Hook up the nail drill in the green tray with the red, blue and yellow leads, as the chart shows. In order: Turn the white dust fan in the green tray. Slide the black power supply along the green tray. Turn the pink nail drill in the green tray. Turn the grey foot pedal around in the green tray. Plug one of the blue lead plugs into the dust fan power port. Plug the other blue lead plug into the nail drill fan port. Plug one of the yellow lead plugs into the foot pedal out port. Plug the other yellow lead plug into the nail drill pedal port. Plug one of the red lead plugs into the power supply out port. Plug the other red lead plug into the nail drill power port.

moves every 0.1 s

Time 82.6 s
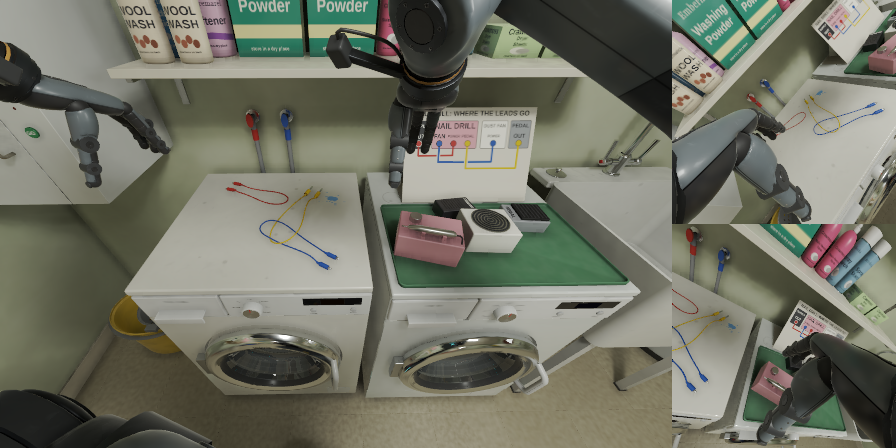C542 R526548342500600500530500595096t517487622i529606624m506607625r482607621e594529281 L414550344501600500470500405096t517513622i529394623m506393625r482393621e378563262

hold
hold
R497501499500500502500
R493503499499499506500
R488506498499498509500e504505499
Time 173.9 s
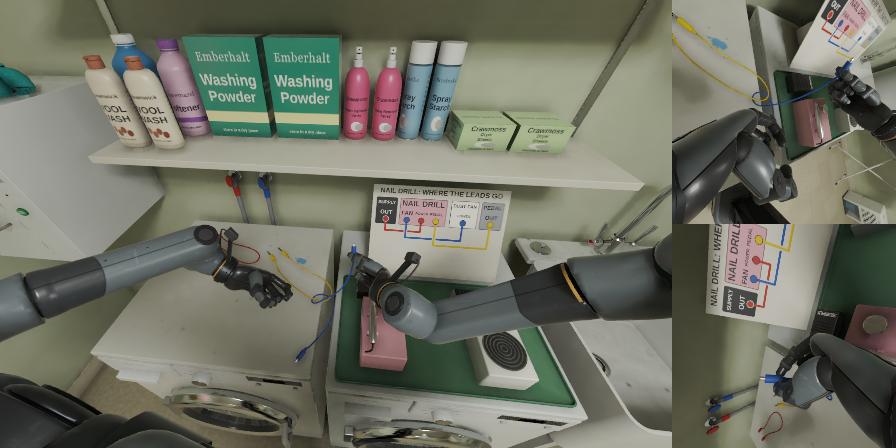C542 R511623355427503568545577545000t519541622i525563623m506544575r487540567e592546285 L469633329568525430463430439014t517475607i526432609m506457575r487460567e383571275

L504513499521520505500
R500500500500500500500 L505513499521520505500
L506513498521520504500
L506514498521519503500
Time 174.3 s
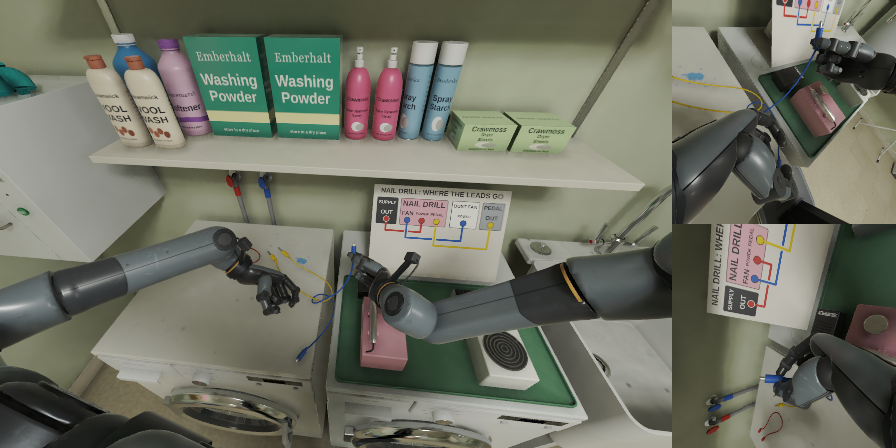C542 R511623355427503568545577545000t519541622i525563623m506544575r487540567e592546285 L470640328543551425448447433014t517475607i526432609m506457575r487460567e386574279

L506514497521519502500
L505513497521520501500
L505514497521520501500
L504514497521520500500
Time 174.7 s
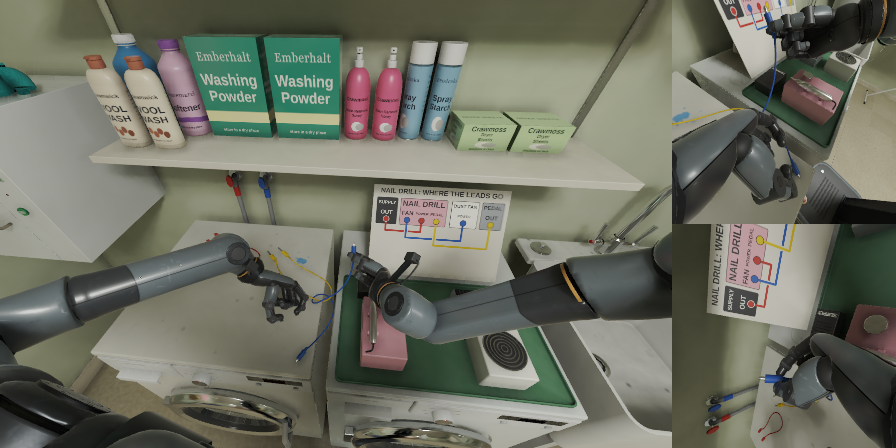C542 R511623355427503568545577545000t519541622i525563623m506544575r487540567e592546285 L472647328520574436429466438014t517475607i526432609m506457575r487460567e387577280

L504514496521520500500e500501499
L504514496521520499500
L504515495521520498500
L504516495521520497500
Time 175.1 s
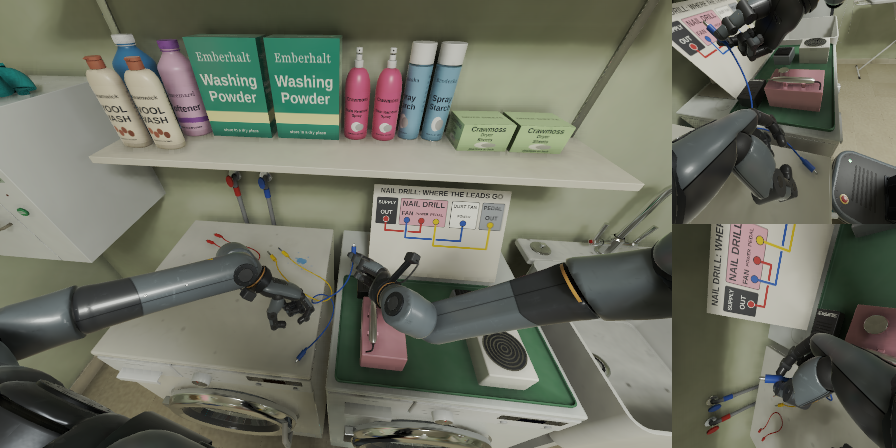C542 R511623355427503568545577545000t519541622i525563623m506544575r487540567e592546285 L473654327505591459413484454014t517475607i526432609m506457575r487460567e387578279

L504515495521520496500
L503515495520520495500
L502516496519520495500
L502518496517517496500
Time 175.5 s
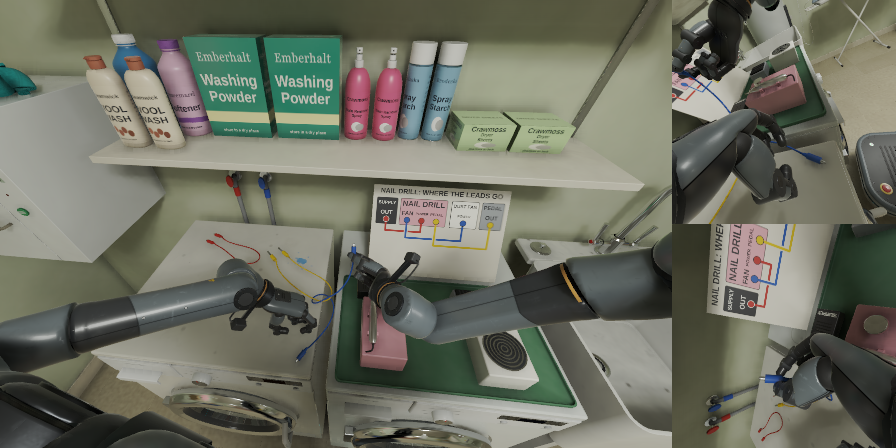C542 R511623355427503568545577545000t519541622i525563623m506544575r487540567e592546285 L474661326502599487402500480014t517475607i526432609m506457575r487460567e386580276

L502519497513513497500
L501519499507507498500
L500517499
L500510500
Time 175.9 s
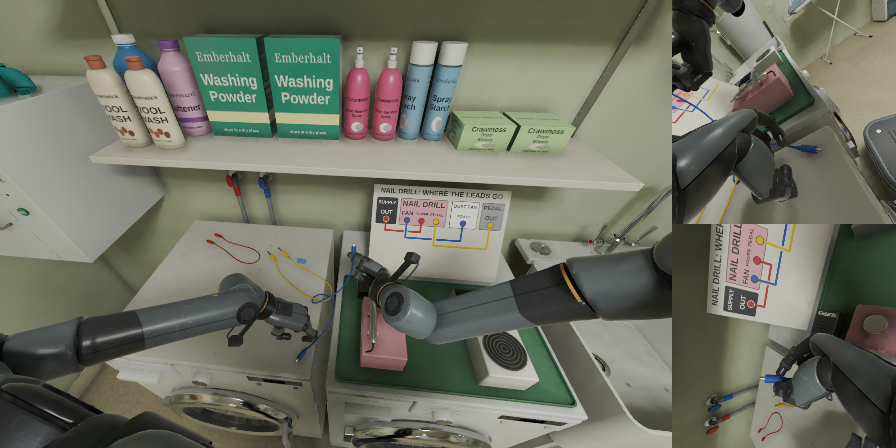C542 R511623355427503568545577545000t519541622i525563623m506544575r487540567e592546285 L475669325505600499400504492014t517475607i526432609m506457575r487460567e387584274

L500504500
hold
hold
L503499498500508501500
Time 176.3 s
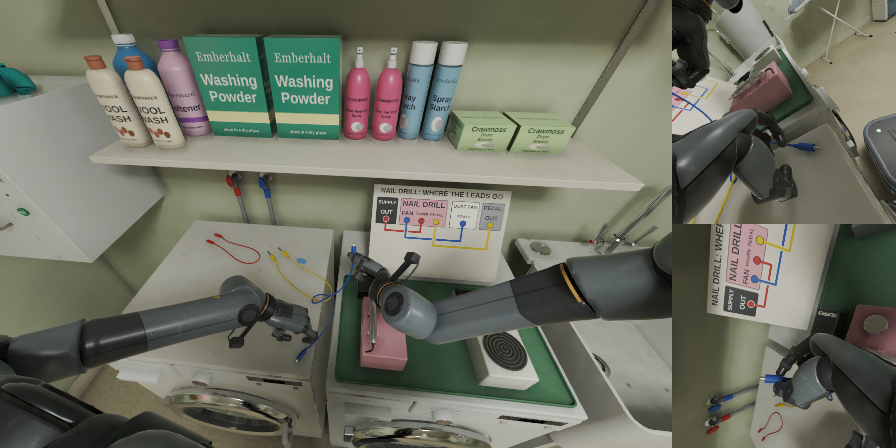C542 R511623355427503568545577545000t519541622i525563623m506544575r487540567e592546285 L475670326505600499400504492014t517475607i526432609m506457575r487460567e388585274

L507499496501516501500
L510499496500523500500
L511500494499526500500
L511499495500524500500
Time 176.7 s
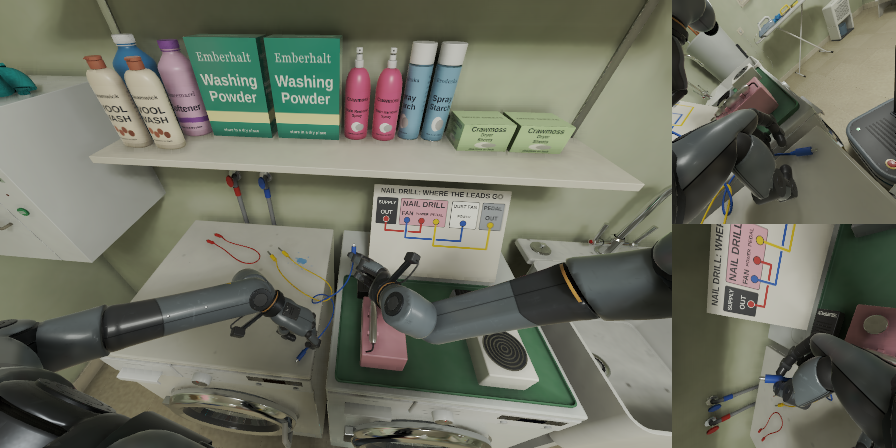C542 R511623355427503568545577545000t519541622i525563623m506544575r487540567e592546285 L478670323503600498403504523014t517475607i526432609m506457575r487460567e392587281

L508499496500519500500
L504499497500510500500
hold
hold
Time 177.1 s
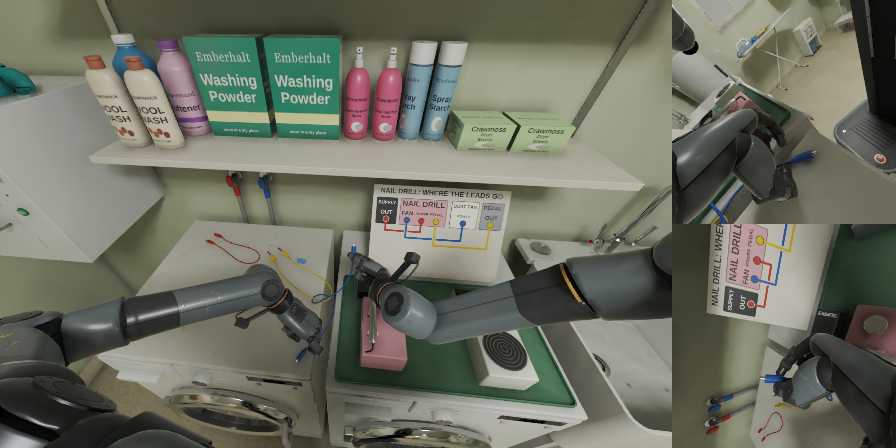C542 R511623355427503568545577545000t519541622i525563623m506544575r487540567e592546285 L480669322503600498408504539014t517475607i526432609m506457575r487460567e394589284

hold
hold
hold
L501500501
hold
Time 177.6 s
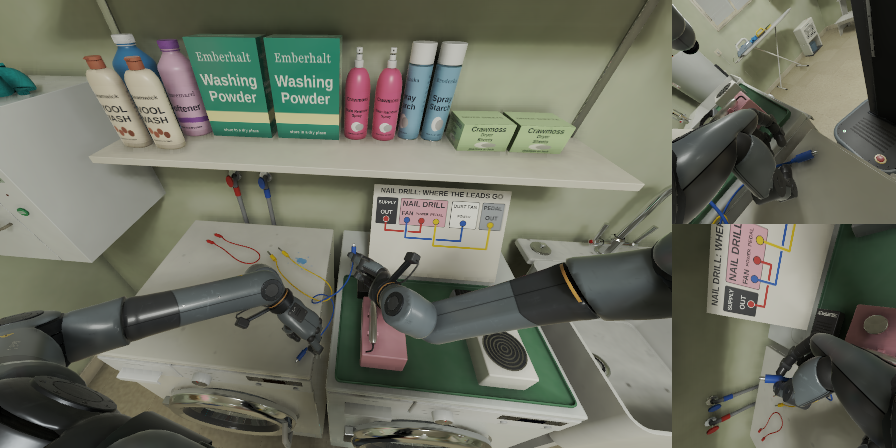C542 R511623355427503568545577545000t519541622i525563623m506544575r487540567e592546285 L481669323503600498408504539014t517475607i526432609m506457575r487460567e395589284

hold
hold
L498505494
L495510487500501500500
L494512486
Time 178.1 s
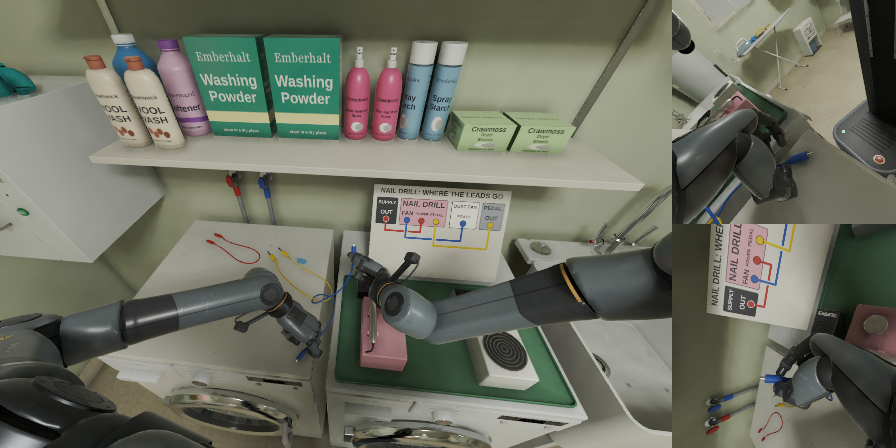C542 R511623355427503568545577545000t519541622i525563623m506544575r487540567e592546285 L480672320503600498408504539014t517475607i526432609m506457575r487460567e394589283

L495511489
L497510493
L499509497
L500508499
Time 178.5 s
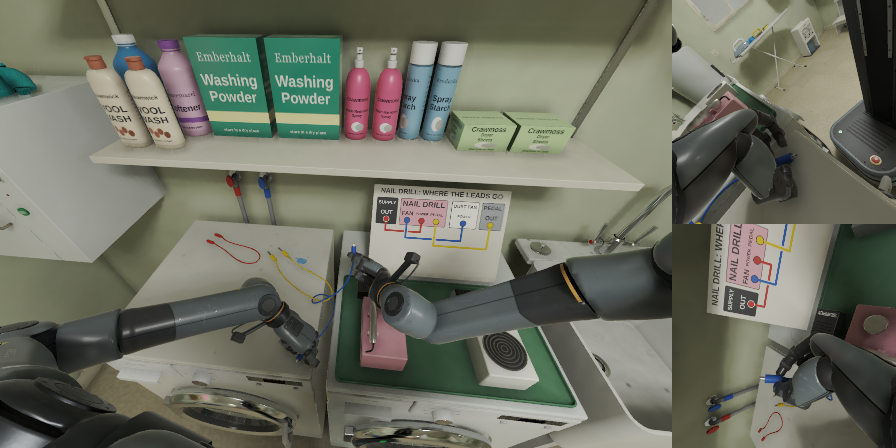C542 R511623355427503568545577545000t519541622i525563623m506544575r487540567e592546285 L478676317503600498408504540014t517475607i526432609m506457575r487460567e394590281

L500507500
L500504500
hold
hold
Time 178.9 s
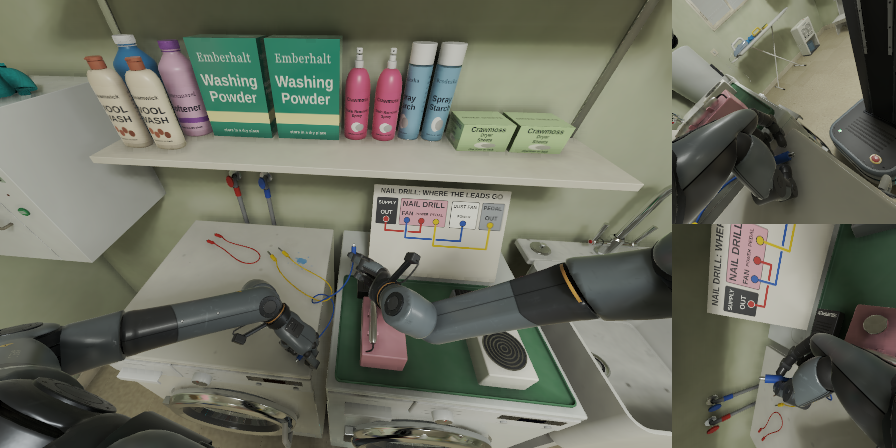C542 R511623356427503568545577545000t519541622i525563623m506544575r487540567e592546285 L478677317503600498408503540014t518475607i526432609m506457575r487460567e394591281

Lt499501501
Lt500498501i500503500
R500500500 L500501500t500496501i500505500
L500500500
Li500505500
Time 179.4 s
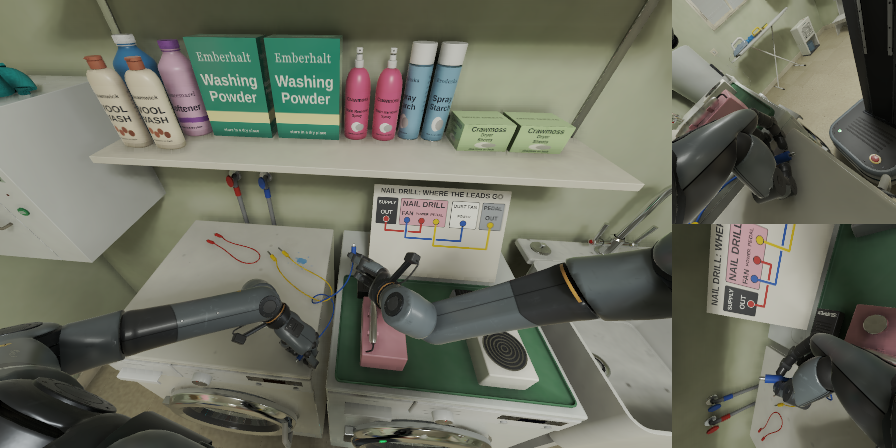C542 R511623355427503568545577545000t519541622i525563623m506544575r487540567e592546285 L478677317503600498408503540009t518472607i525437609m506457575r487460567e394591281

Lt500497500i500505500
Li499505500
Lt499498500i499505500
L500501499t499497500i499505500
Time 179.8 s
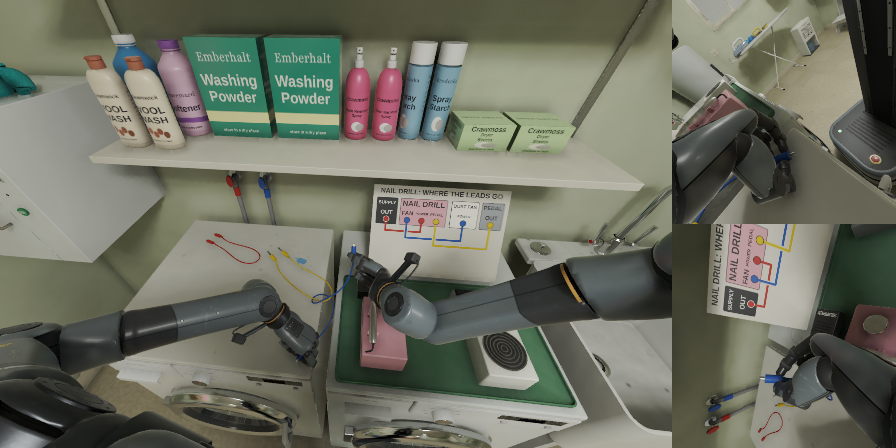C542 R511623355427503568545577545000t519541622i525563623m506544575r487540567e592546285 L478677317503600498408503540003t517469607i525443609m506457575r487460567e394591281

Li500505500
Lt500501500i500501499
Lt501498499i500503498m500500498r500500499
Lt502495498i500505497m500500497r500500497
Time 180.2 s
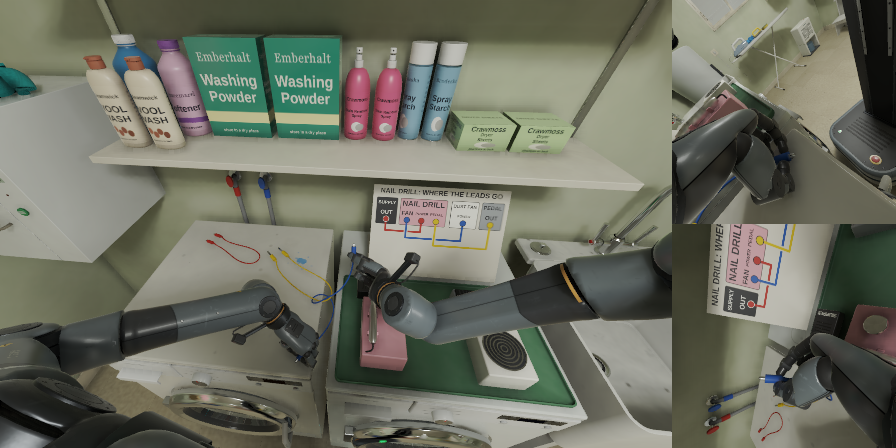C542 R511623355427503568545577545000t519541622i525563623m506544575r487540567e592546285 L478677317503600498408504540002t517469607i525445609m506456574r487460566e394591281

Lt501494498i499505497
Lt501493498i499506497m500500497r500500497
Lm500500497r500500497
R501499499 L500499500i499506497m500500497r500500497
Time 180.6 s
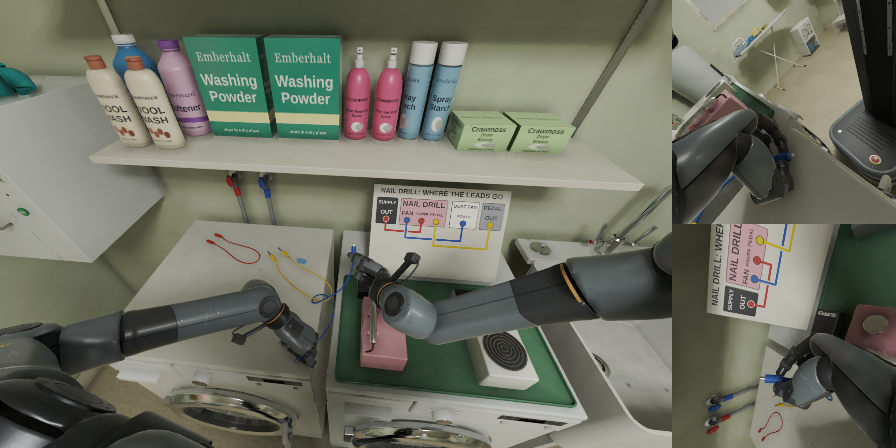C542 R511623355427503568545577545000t519541622i525563623m506544575r487540567e592546285 L478677317503600498408504540000t517468607i525445608m506456570r487460562e394591281

R502495496500499498500 L500491500m500500497r500500497
R504490493499497497500 L501481501
R505487491499497496500 L500472504500499500500m500500497r500499497
R505486489499497496500 L500467507499497499500
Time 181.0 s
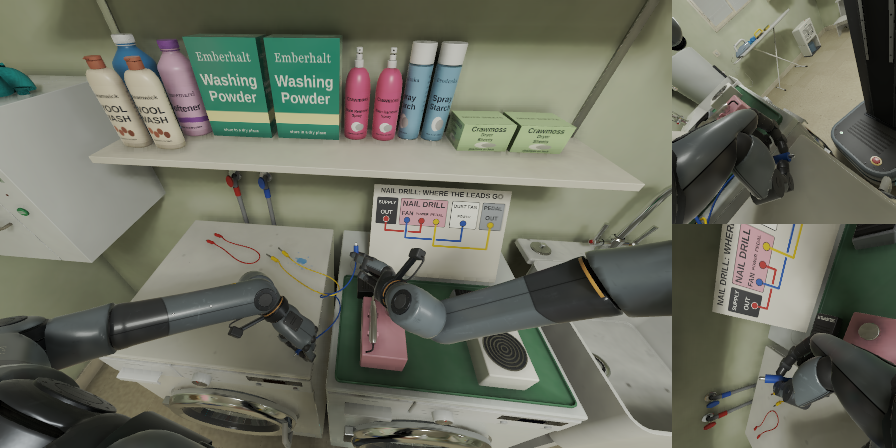C542 R512619352425507565547575546000t519541622i525563623m506544575r487540567e594541284 L478668318503600498408504539000t516468607i525446608m506456567r487459559e392587281

R505485489499496496500 L499463513499496498500m500500497r500499498
R505485488499496495500 L499460517499496497500
R506484488499496494500 L499459519499495497500t502493498m500499498r500499499
R506483488499495495500 L499459519499495497500
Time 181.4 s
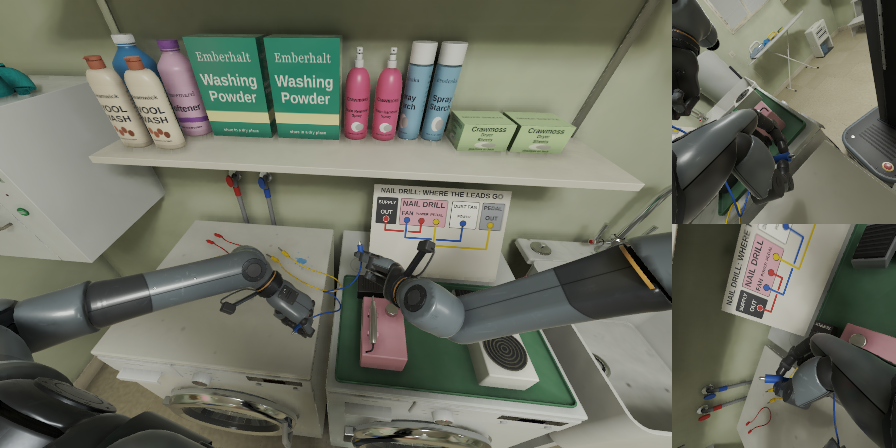C542 R515613347422514560550572548000t519541622i525563623m506544575r487540567e596531280 L478651325507600497406508532000t516468607i525446608m506456564r487458557e389579282

R506483488499495495500 L499459519500495497500
R506484487499496495500 L499459519500495498500
R507484487499496495500 L499460518499495498500e497481505
R506483488499496495500e509483483 L499460519499495497500
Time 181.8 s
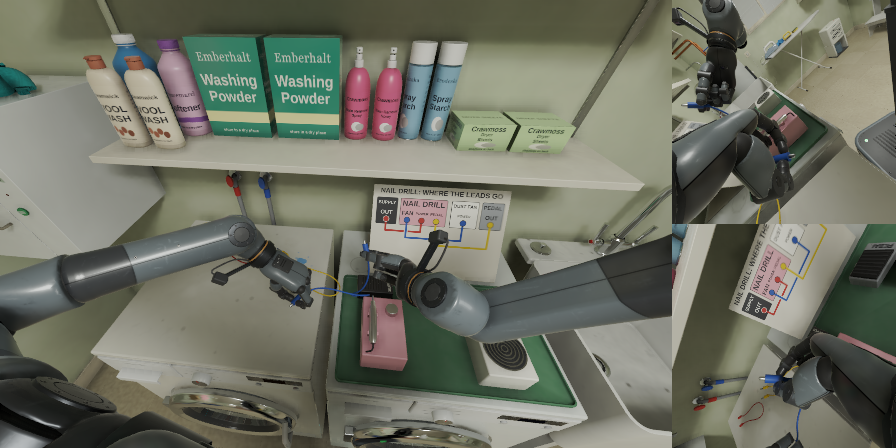C542 R518606341419521555552569550000t519541622i525563623m506544575r487540567e598521274 L477633334511599498404511525000t516467607i525445608m506455564r487458557e387571284

R506483488499496494500e509483482 L499459519499495497500
R506483488498495494500e505480482 L499459519499494497500
R506484488498495495500e502477482 L498460519499494497500
R506484488499496495500 L498459519499495497500
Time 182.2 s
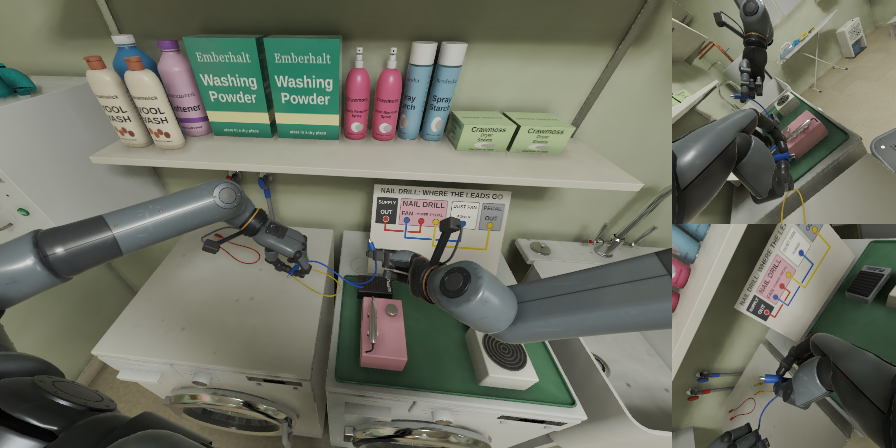C542 R520599336418529549554566553000t519541622i525563623m506544575r487540567e601513266 L477616342516599498403516517000t516467607i525445608m506455564r487458557e386565285

R505485489499497495500 L499459518500495497500
R504487491499497496500 L499461518500495498500
R504489492499497497500 L499465516499496498500
R504490493499497497500 L499472514499496498500
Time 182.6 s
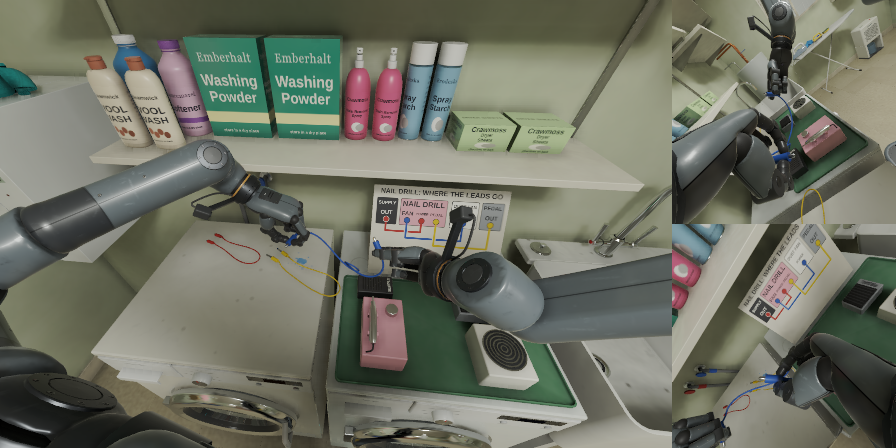C542 R522594332417534545556563554000t519541622i525563623m506544575r487540567e601506259 L476600349520598498402520510000t516467607i525445608m506455564r487458557e387561288

R502493495 L500484507
R501497498500499499500
L500500500
hold
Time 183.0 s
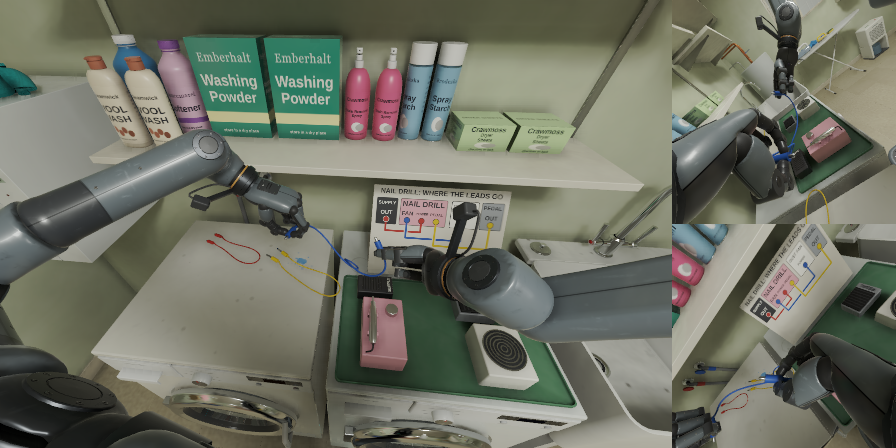C542 R523593331417535544556562555000t519541622i525563623m506544575r487540567e601503257 L476597351520598498402520509000t516467607i525445608m506455564r487458557e388561289

hold
R500500500
hold
R498499503499506506500
R496497508496512514500
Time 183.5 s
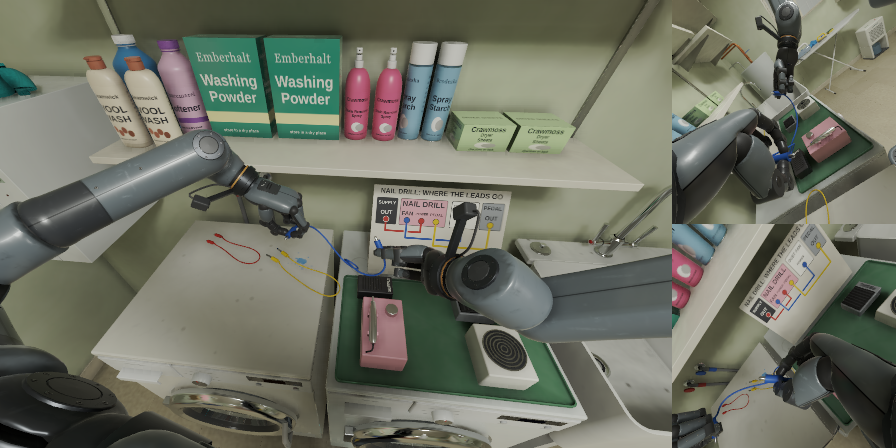C542 R522593332418533546555565553000t519541622i525563623m506544575r487540567e601504258 L476597351520598498402520509000t516467607i525445608m506455564r487458557e388561289

R494496512494519522500 Lt503493497r500499499
R493495515492524528500
R494496514491526531500
R496497513491526531500
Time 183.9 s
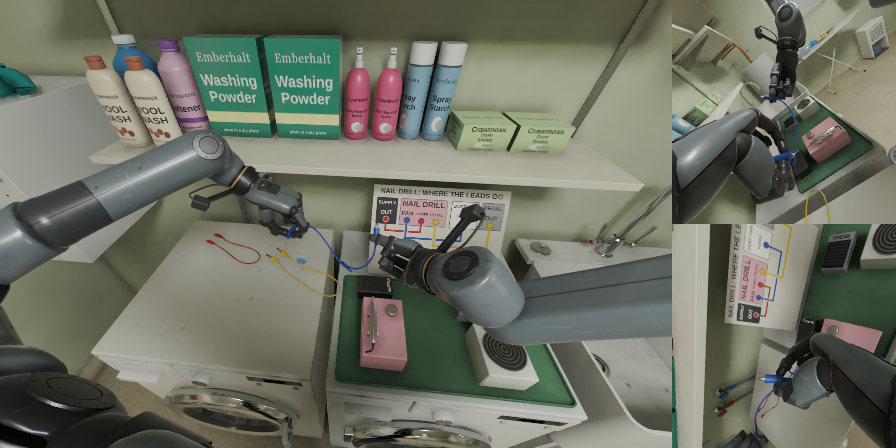C542 R520590338429510569539588527000t519541622i525563623m506544575r487540567e604513262 L476597350520598498402520509001t517467607i525445608m506455564r486457556e388561288

R498498511491525531500
R499498510491525531500
R501499509491526531500
R502501508490526531500
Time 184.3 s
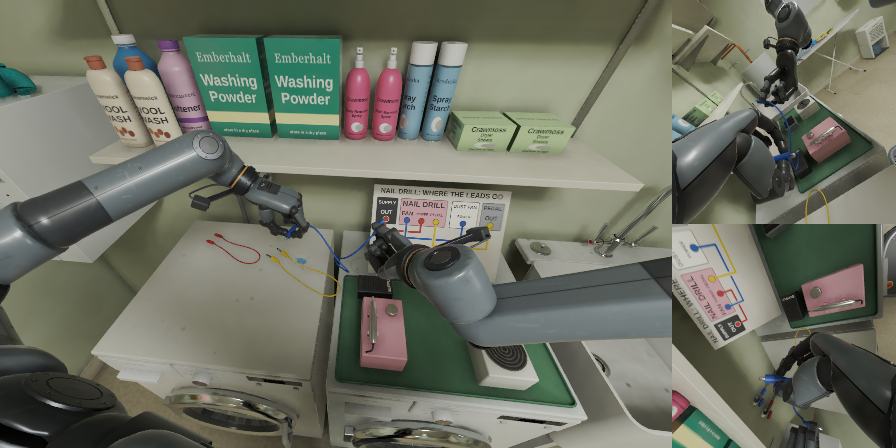C542 R520589344459496591501600505000t519541622i525563623m506544575r487540567e607525267 L476597350520598498402520509001t517467607i525445608m506455564r486457556e388561289

R504502507490525531500
R505502506491525531500
R505504504491526531500
R506505502490526531500
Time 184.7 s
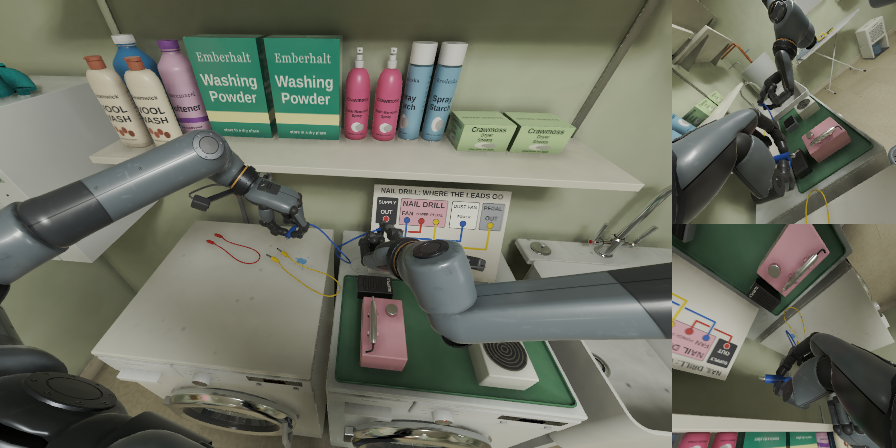C542 R524590347498501600457590499000t519541622i525563623m506544575r487540567e609535270 L476597350520598498402520509001t517467607i525445608m506455564r486457556e388561289

R506505501490526530500
R507506500490526530500e501517502
R507507500490526530500
R507507499491526530500
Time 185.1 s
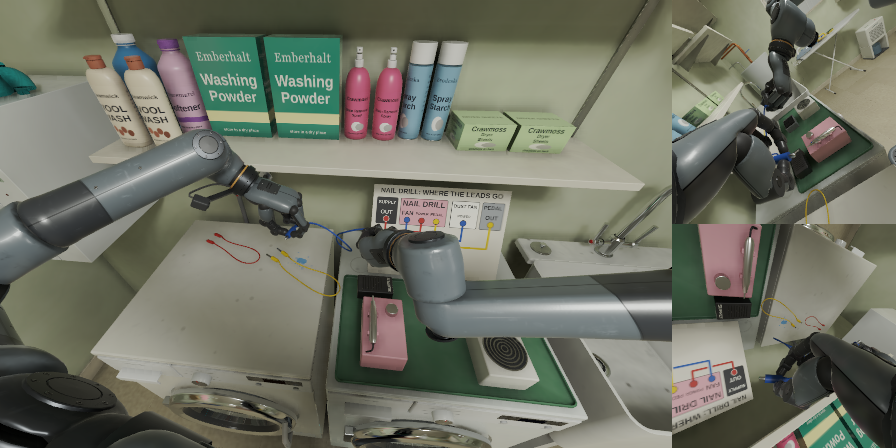C542 R528593347532524592423563510000t519541622i525563623m506544575r487540567e610543271 L476597350520598498402520509001t517467607i525445608m506455564r486457556e388561289

R507507498491527529500
R508508497490527528500
R507506497492523524500
R505505497494518518500
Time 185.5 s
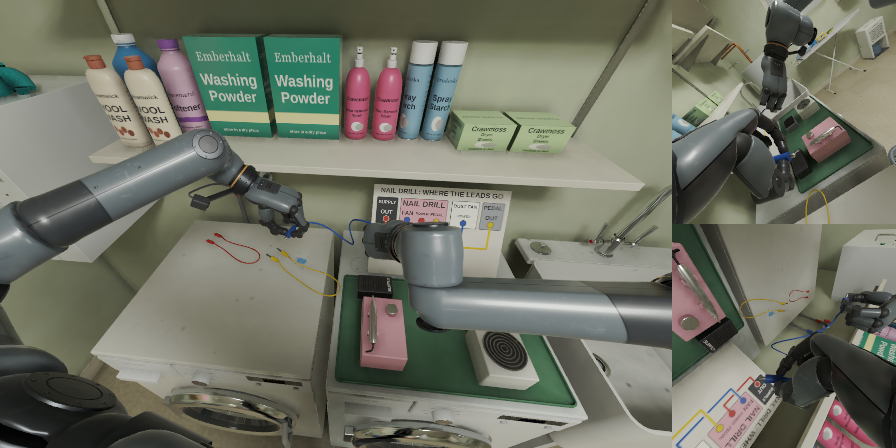C542 R532597345548552571412532536000t519541622i525563623m506544575r487540567e611551270 L476597350520598498402520509001t517467607i525445608m506455564r486457556e388561289

R502503498497511511500
hold
R500500500
hold
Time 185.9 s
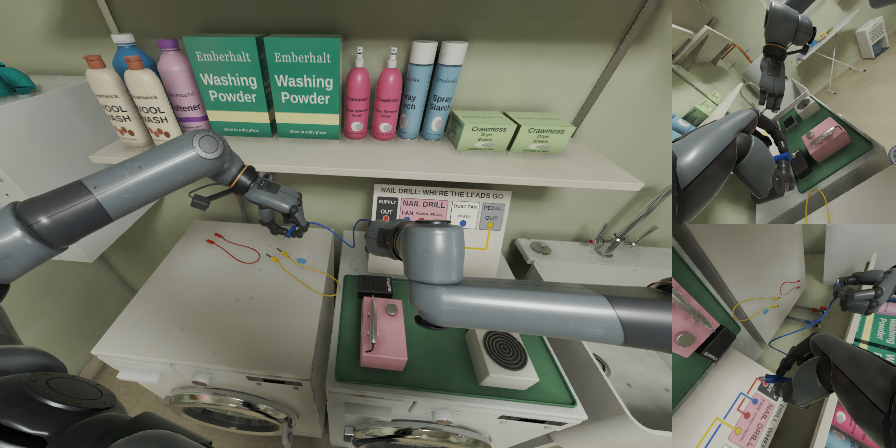C542 R532598345549559564414525543000t519541622i525563623m506544575r487540567e611553270 L476597350520598498402520509001t517467607i525445608m506455564r486457556e388561289

hold
hold
hold
hold
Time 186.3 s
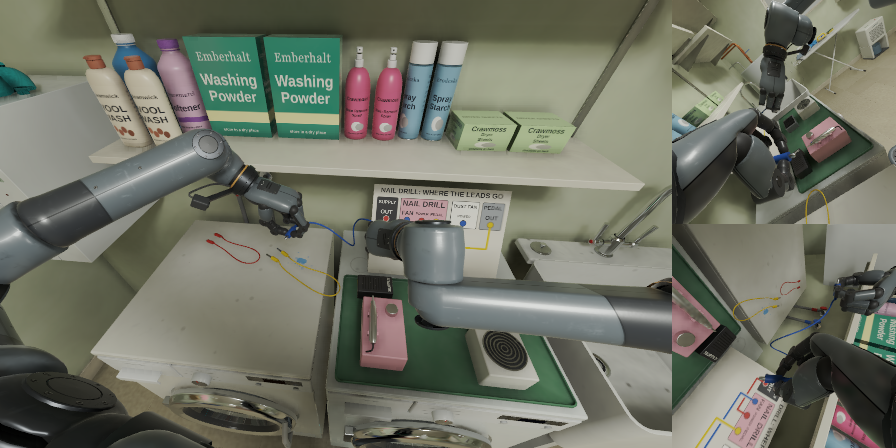C542 R532598345549559564413525543000t519541622i525563623m506544575r487540567e611553270 L476597350520598498402520509001t517467607i525445608m506455564r486457556e388561289

hold
hold
R502499500499501501500 L502500500t503493496i500505498
R512500503497505504500 L514501499500498499500e502499504
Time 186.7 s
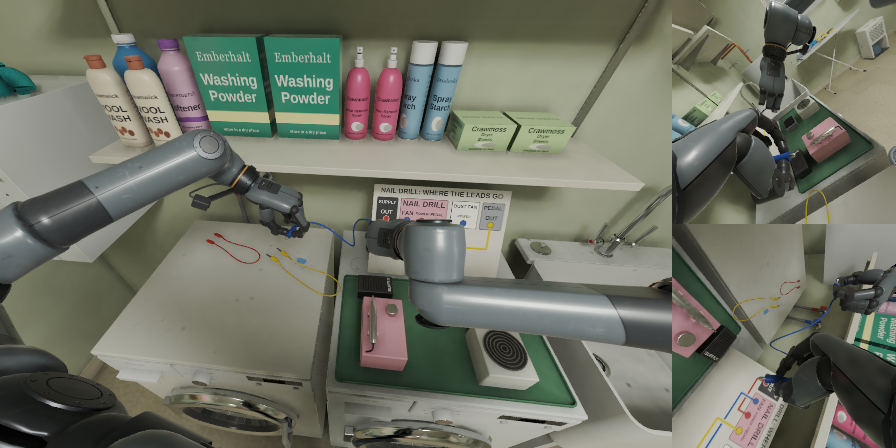C542 R533598345549560563414525544000t519541622i525563623m506544575r487540567e611553270 L477597351520598498402520508001t517467607i525445609m506455564r486457556e388561289

R523502507496509508500e509498490 L530501498500495497500
R535504510495514511500e513496485 L547502498500492496500
R544505511493517513500e514498481 L559504497500490495500
R549507511492519515500e515501480 L565505496499489494500
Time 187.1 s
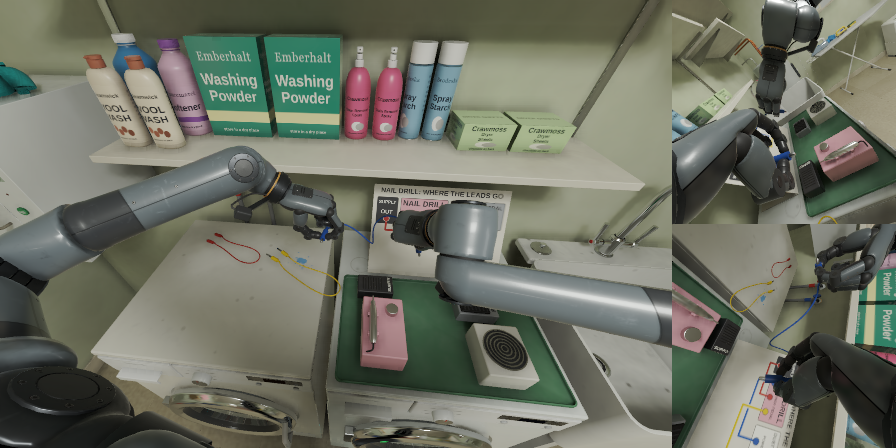C542 R549600349550573546422516560000t519541622i525563623m506544575r487540567e616552263 L498598350526597500403526497000t518467606i525445609m506455564r486457556e392564295

R550510509492520516500e514501479 L567505496499489494500
R550513507492521515500 L567507495500488493500
R551514505493521515500 L567508493500488493500
R551517502493521515500 L566511490500488492500e541540518
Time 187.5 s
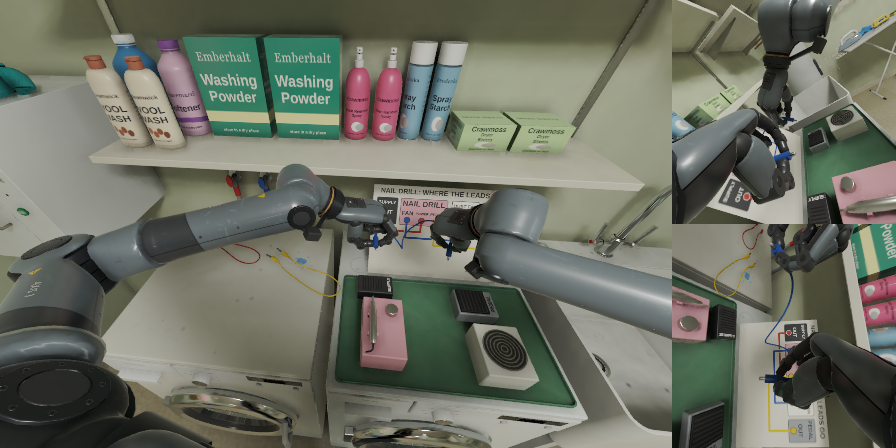C542 R570607351542588521441508581000t519541622i525563623m506544575r487540567e622553254 L527602348534594503408533481000t518467606i525444610m506455564r486457556e405574306

R551519499493520515500 L566512489500487492500t501494498i499507496e546549511
R550521497493520514500 L566515488500486492500e552554503
R549523495494520514500 L565517487500487492500e558554495
R547524493494520513500 L564519486500487492500
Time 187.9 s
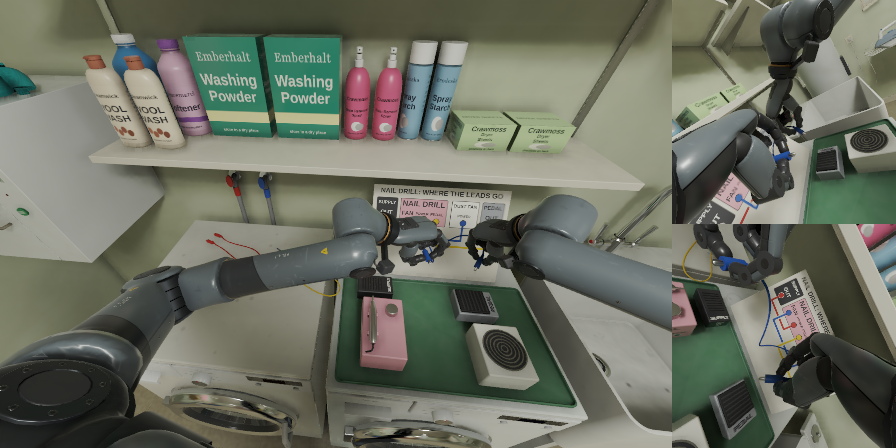C542 R591617349525597501466508594000t519541622i525563623m506544575r487540567e625554246 L555608343542590508417542464000t517467606i525445610m506455564r486457556e427594309

R547524490495520513500 L563520485500487493500
R545526487495520513500 L562522483500488493500
R545527485495520512500e504502486 L561525481500489494500
R543528483496519511500e503501487 L559529479500490494500e554520471
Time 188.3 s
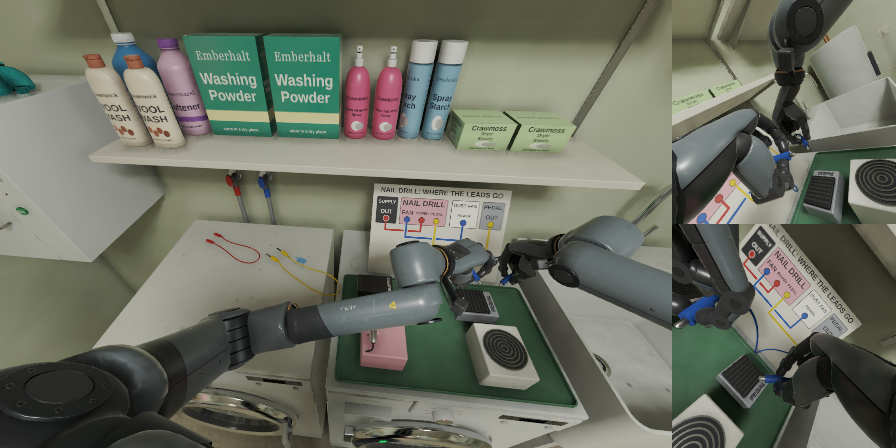C542 R609628344505599489493512599000t519541622i525563623m506544575r487540567e627555240 L581617336548587514428548451000t517467606i525445610m506455564r486457556e453610300

R542528481496519511500 L556532478500491495500e547506479
R541528479496520511500 L553534477500492496500e546503475
R540530478496520511500 L549537476500494496500e545504472
R539529476497519511500 L539537478500496497500e534498482
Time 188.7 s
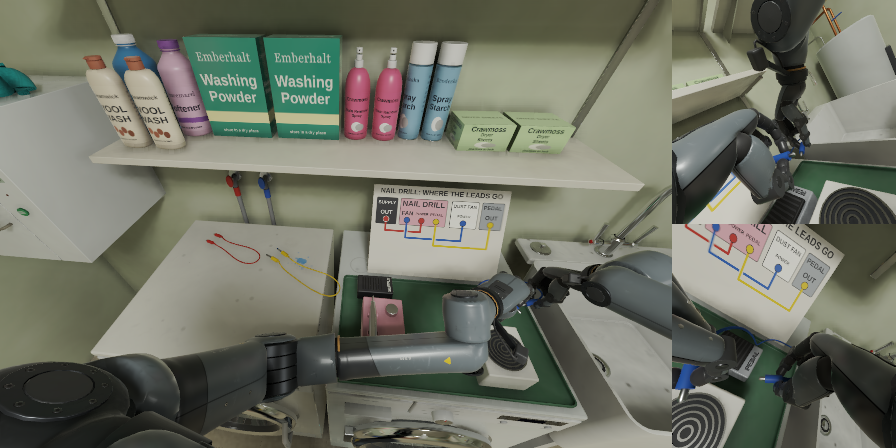C542 R626641335484597484520519596000t519541622i525563623m506544575r487540567e628558235 L604633327550584519435551444000t517467606i525445610m506455564r486457556e474613290

R537529474497519510500 L527536484500497498500e524493494
R534527474497519509500 L515533491e515494499
R530525476498517508500 L508530494e510496499
R524521480498514506500 L504527496500500499500e508496500
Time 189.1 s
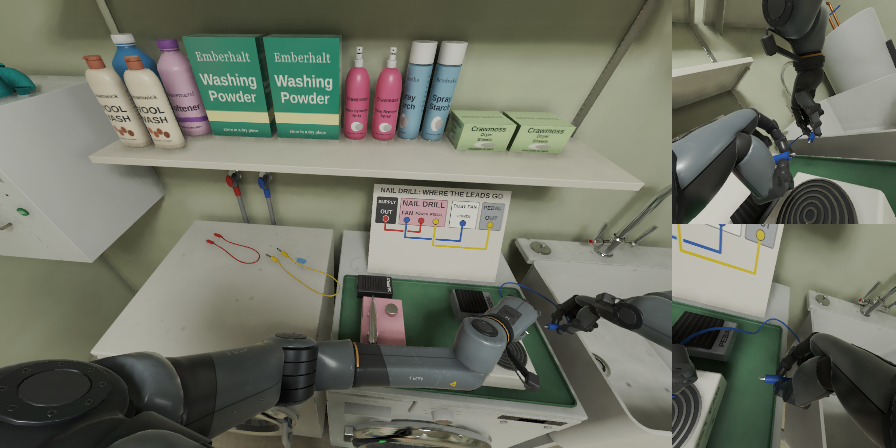C542 R640652324467594487541527587000t519541622i525563623m506544575r487540567e628560230 L610646322551584520437552442000t517467606i525445610m506455564r486457556e481611288

R518516484498511505500 L503522496t502495499i500508495e507495500
R510509491 L502514498e504497500
hold
hold
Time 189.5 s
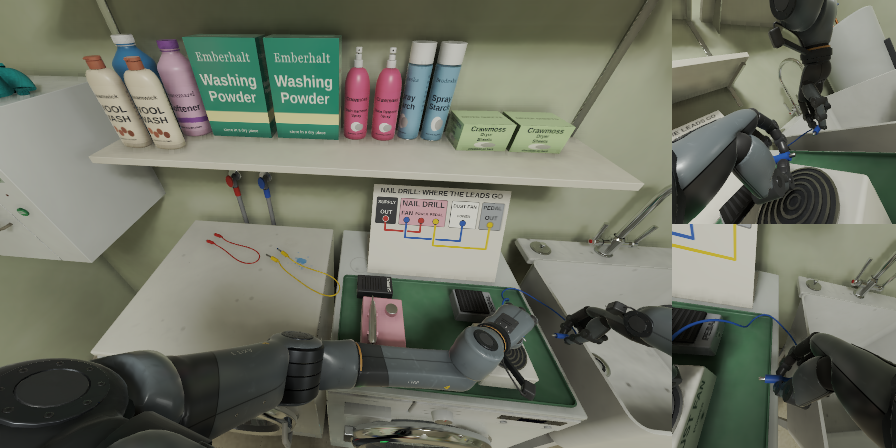C542 R643656321463592488546529584000t519541622i525563623m506544575r487540567e628562229 L611652322551584520437552443000t518467607i525445609m506455564r486457556e483610288

hold
hold
hold
R495506494500501500500 L495502499
